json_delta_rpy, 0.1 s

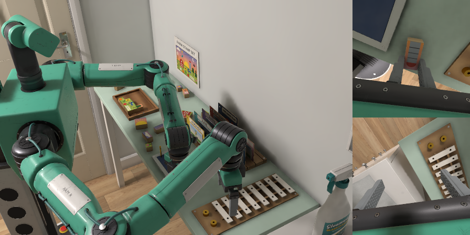R 601 -401 220, 0 0 -100, 0 100 0, 110. L 499 -149 49, 0 0 -100, 57 -82 0, 26. Base. Camera 393 -1112 1004, 9 82 -57, 99 -15 -6

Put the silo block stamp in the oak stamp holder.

{"right": {"position": {"x": -0.2, "y": -0.4, "z": -0.1}}, "left": {"position": {"x": -2.3, "y": 13.7, "z": 10.4}, "rotation": {"roll": 0.0, "pitch": 0.0, "yaw": 3.7}, "grip": 0.15}}
